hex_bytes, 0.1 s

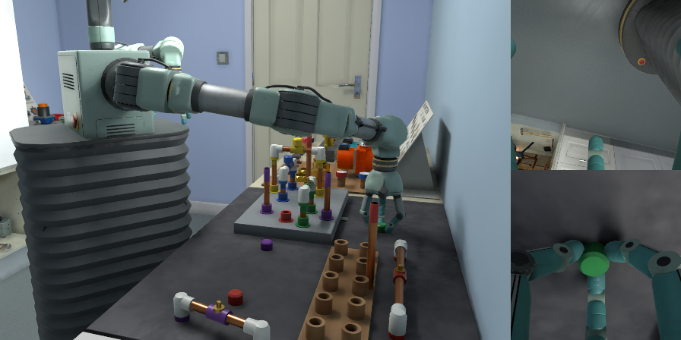R 317 426 1072, 0 100 0, -69 0 72, 22, tips 0 -21 146, 15 9 146, -16 10 146. L -293 224 1627, 0 100 0, 53 0 -85, 142, tips 0 82 147, 71 -41 147, -71 -41 147. Base. Camera 441, 0 25 97, 100 0 0

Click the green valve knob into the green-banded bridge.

800800800800800800F32800800800800800800800800800800800800800800800000800800800800800800800800800800800800
